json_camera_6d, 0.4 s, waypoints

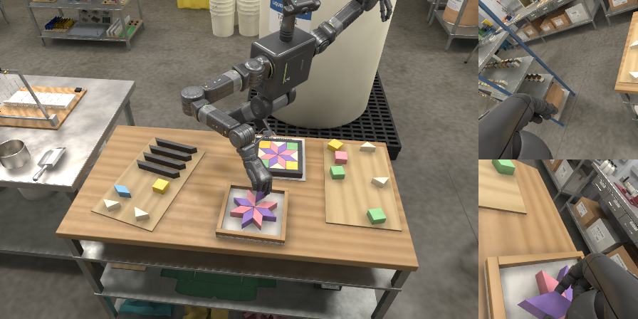R 84 111 1356, 0 73 69, 59 55 -59, 18, tips 15 25 124, 15 69 125, 6 45 62, -10 42 56, -22 42 51. L 590 -640 1616, 1 73 69, -67 -51 54, 96, tips 15 12 123, 21 -106 124, 4 -106 125, -13 -107 122, -28 -104 102. Base. Camera 1100, -1 -73 -69
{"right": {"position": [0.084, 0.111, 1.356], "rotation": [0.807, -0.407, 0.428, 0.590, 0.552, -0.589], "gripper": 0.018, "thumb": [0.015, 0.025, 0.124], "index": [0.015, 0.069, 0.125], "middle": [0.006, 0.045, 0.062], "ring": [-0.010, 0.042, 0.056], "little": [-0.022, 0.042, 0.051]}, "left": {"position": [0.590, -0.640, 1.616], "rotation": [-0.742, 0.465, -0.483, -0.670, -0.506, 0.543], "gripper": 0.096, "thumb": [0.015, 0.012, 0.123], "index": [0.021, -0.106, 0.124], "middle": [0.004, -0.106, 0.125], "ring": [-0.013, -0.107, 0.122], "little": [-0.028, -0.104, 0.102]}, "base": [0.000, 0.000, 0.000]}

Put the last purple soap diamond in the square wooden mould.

{"right": {"position": [0.086, 0.113, 1.358], "rotation": [0.807, -0.407, 0.427, 0.590, 0.551, -0.589], "gripper": 0.002, "thumb": [0.016, 0.035, 0.122], "index": [0.016, 0.058, 0.122], "middle": [0.006, 0.045, 0.062], "ring": [-0.010, 0.042, 0.057], "little": [-0.021, 0.042, 0.051]}, "left": {"position": [0.590, -0.640, 1.616], "rotation": [-0.742, 0.464, -0.483, -0.670, -0.506, 0.543], "gripper": 0.096, "thumb": [0.015, 0.012, 0.123], "index": [0.021, -0.106, 0.124], "middle": [0.004, -0.106, 0.125], "ring": [-0.013, -0.107, 0.122], "little": [-0.028, -0.104, 0.102]}, "base": [0.000, 0.000, 0.000]}
